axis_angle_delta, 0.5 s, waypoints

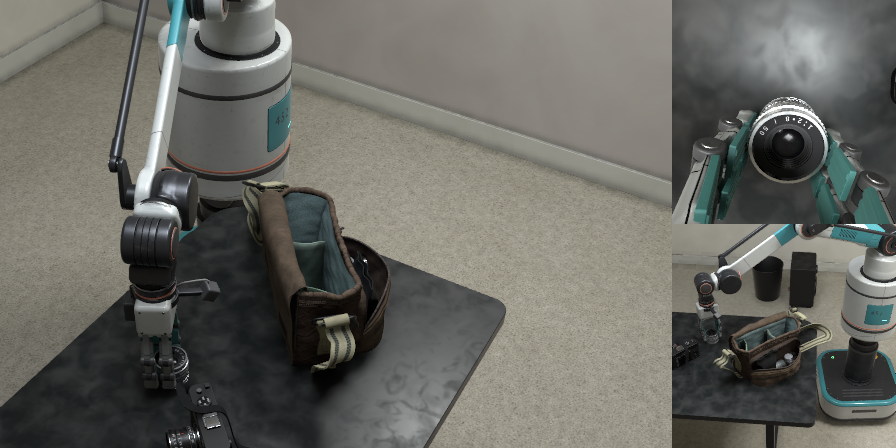R 279 -787 37, 1 1 -100, 37 -93 0, 55. Camera 889 -1733 1204, -26 74 -62, 93 37 5

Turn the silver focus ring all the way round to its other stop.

position: 0.6 -0.9 -1.0; rotation: -0.01 0.01 1.00 39.7; gripper: 4.0
